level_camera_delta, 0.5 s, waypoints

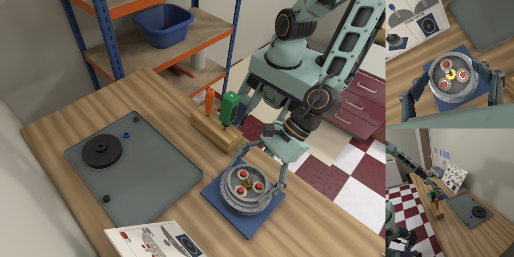R 166 594 311, -50 82 -29, -51 0 86, 114. Base. Camera 697, 2 77 64, 100 -2 0

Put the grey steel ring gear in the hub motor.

R501512500500500500490
